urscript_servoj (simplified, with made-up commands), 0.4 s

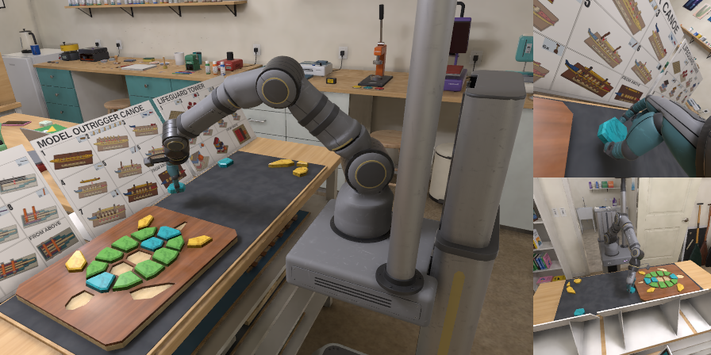R joints -26 38 -17 87 -33 40 79, 595 41 83, 0 -1 -100, 74 -68 1, 23, tips 13 14 104, 13 62 105, 5 38 53. Torso joints 504. Base. Camera -137 804 589, 44 -78 -44, -88 -47 -4
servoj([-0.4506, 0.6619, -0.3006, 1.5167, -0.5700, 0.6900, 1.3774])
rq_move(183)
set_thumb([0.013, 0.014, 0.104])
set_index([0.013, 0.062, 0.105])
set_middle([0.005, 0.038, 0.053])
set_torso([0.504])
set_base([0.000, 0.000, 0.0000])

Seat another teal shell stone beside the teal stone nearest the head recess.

servoj([-0.3378, 0.5078, -0.0423, 1.7321, -0.5994, 0.3458, 0.8754])
rq_move(231)
set_thumb([0.015, 0.028, 0.102])
set_index([0.015, 0.048, 0.102])
